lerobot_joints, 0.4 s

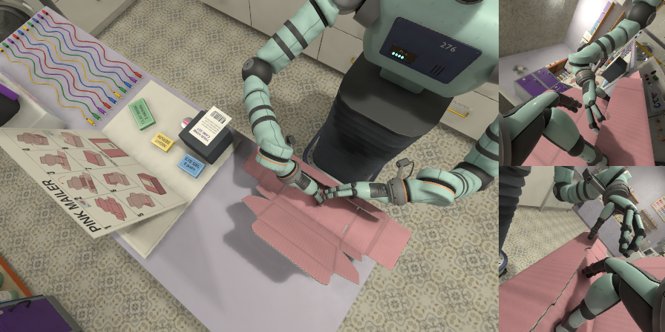R joints 59 36 -41 90 109 -87 -16, 503 -46 863, 1 3 -100, -2 100 3, 81, tips 12 -10 103, 18 89 104, 3 92 105. L joints 26 18 -15 125 63 -74 10, 474 38 926, 35 -42 -84, -53 65 -54, 81, tips 13 8 104, 18 -89 104, 3 -90 105. Torso joints 211. Base. Camera 698 -23 1591, -21 -26 -94, -61 79 -9
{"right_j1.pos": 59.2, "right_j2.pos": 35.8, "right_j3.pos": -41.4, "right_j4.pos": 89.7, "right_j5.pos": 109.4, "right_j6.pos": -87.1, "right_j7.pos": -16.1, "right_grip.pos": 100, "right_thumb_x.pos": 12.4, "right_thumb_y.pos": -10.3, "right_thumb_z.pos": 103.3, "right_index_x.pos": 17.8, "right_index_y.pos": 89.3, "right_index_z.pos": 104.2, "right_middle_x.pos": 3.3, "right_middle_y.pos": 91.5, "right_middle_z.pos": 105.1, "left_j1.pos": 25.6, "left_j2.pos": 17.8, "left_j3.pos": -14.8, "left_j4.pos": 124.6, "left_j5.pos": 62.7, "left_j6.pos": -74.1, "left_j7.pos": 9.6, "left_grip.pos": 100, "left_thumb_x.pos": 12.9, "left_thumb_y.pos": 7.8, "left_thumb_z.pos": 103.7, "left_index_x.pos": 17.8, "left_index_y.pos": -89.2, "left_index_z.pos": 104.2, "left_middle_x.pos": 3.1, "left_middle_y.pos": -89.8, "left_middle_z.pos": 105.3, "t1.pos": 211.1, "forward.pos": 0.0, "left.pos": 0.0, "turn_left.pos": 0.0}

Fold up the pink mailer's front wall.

{"right_j1.pos": 59.2, "right_j2.pos": 35.7, "right_j3.pos": -41.8, "right_j4.pos": 89.4, "right_j5.pos": 109.1, "right_j6.pos": -87.4, "right_j7.pos": -16.1, "right_grip.pos": 100, "right_thumb_x.pos": 12.9, "right_thumb_y.pos": -10.6, "right_thumb_z.pos": 103.5, "right_index_x.pos": 17.8, "right_index_y.pos": 89.0, "right_index_z.pos": 104.3, "right_middle_x.pos": 5.3, "right_middle_y.pos": 86.5, "right_middle_z.pos": 106.0, "left_j1.pos": 25.4, "left_j2.pos": 17.7, "left_j3.pos": -14.8, "left_j4.pos": 124.1, "left_j5.pos": 63.0, "left_j6.pos": -73.2, "left_j7.pos": 8.5, "left_grip.pos": 100, "left_thumb_x.pos": 8.7, "left_thumb_y.pos": 5.5, "left_thumb_z.pos": 102.6, "left_index_x.pos": 17.8, "left_index_y.pos": -89.0, "left_index_z.pos": 104.3, "left_middle_x.pos": 2.6, "left_middle_y.pos": -90.3, "left_middle_z.pos": 105.3, "t1.pos": 210.7, "forward.pos": 0.1, "left.pos": 0.1, "turn_left.pos": 0.0}
